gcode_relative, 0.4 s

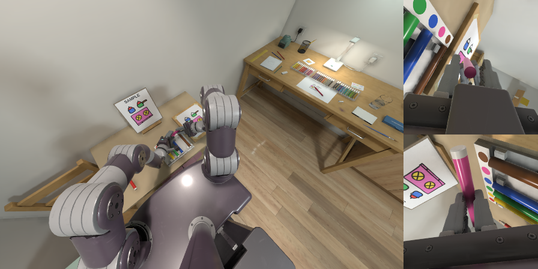R 433 -228 87, 66 54 -52, -67 11 -73, 15. L 431 -170 99, 56 -73 -39, 34 -23 91, 34. Base. Camera -9 -45 857, 36 -32 -88, -66 -75 0

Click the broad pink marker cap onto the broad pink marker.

T1 G91 G1 X2.9 Y-14.3 Z-4.5 A0.2 B0.6 C-0.5 S0.3
T2 G91 G1 X-7.4 Y11.7 Z5.5
